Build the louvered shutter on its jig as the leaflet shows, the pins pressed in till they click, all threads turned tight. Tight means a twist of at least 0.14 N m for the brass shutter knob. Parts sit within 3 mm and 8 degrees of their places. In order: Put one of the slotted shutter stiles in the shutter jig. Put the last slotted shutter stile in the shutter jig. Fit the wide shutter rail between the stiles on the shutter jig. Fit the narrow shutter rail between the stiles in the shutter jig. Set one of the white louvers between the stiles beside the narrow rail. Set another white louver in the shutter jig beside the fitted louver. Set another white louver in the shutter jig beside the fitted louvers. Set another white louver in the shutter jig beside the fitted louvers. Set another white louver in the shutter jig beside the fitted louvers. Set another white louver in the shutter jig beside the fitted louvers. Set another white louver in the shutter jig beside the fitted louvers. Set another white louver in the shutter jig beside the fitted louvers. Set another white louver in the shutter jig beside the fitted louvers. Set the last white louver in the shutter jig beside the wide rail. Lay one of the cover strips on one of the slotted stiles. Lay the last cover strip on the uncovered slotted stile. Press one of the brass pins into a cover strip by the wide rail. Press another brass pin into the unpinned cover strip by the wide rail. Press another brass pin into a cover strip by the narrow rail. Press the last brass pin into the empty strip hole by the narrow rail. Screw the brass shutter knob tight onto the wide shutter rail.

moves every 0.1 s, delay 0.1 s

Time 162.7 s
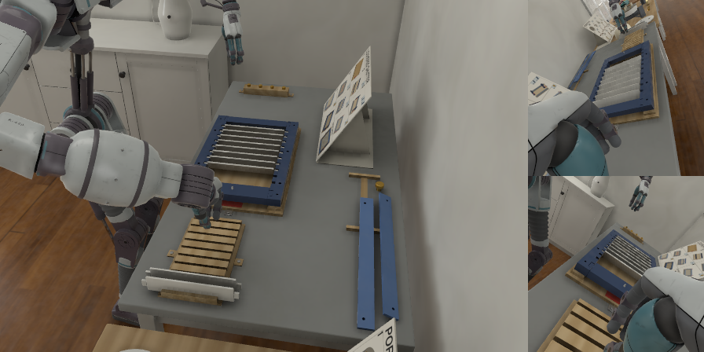C536 R464703484502600507518492598012t522541653i530574655m506575655e366602439 L472681703501600500470500595050t522477653i529407655m506407654e390564779

R487505437489499502500
R488508443493500502500
R491512452496500501500
R495518470
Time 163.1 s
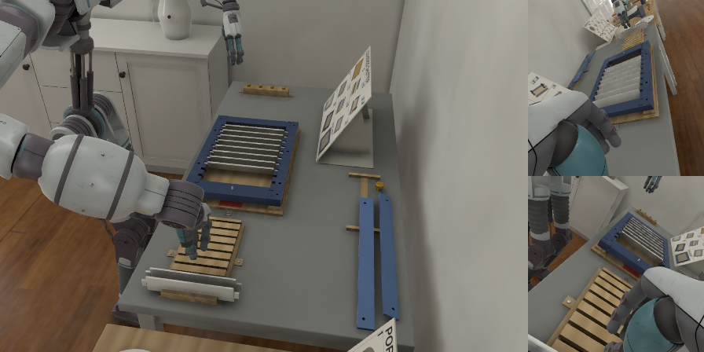C536 R459705462500600496518504598012t522541653i530574655m506575655e361599438 L472681703501600500470500595050t522477653i529407655m506407654e390564779

R498523487
R500525498
R500524500e510506501
R500515500499500500500
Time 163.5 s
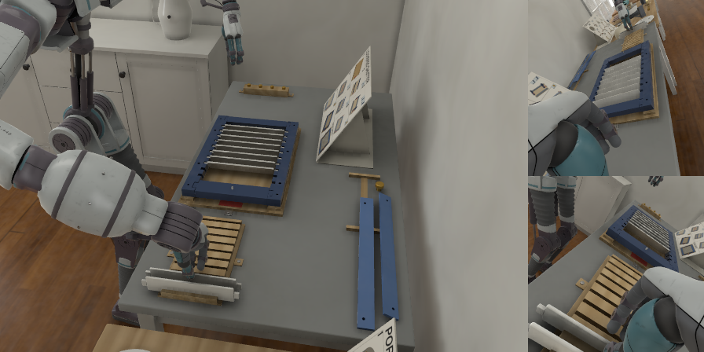C536 R458714454499600495517505598012t522541653i530574655m506575655e363602438 L472681703501600500470500595050t522477653i529407655m506407654e390564779

R500505500
hold
hold
Rt500501500i500498500m500498500
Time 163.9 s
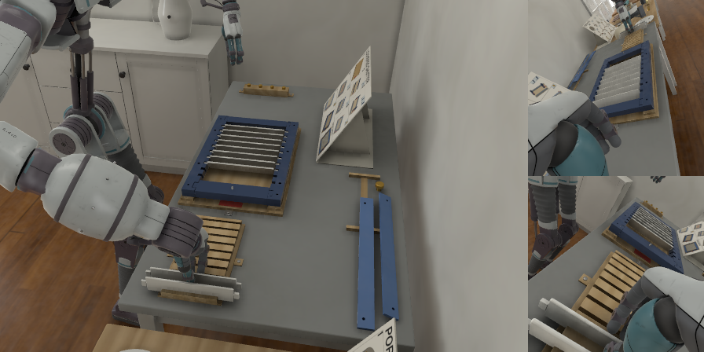C536 R458717454499600494517506598012t522541653i530574655m506575655e365603439 L472681703501600500470500595050t522477653i529407655m506407654e390565779

Rt500504500i500495500m500495500
Rm500494500
Rt500504500i500495500m500494500
Rt500504500i500495500m500494500
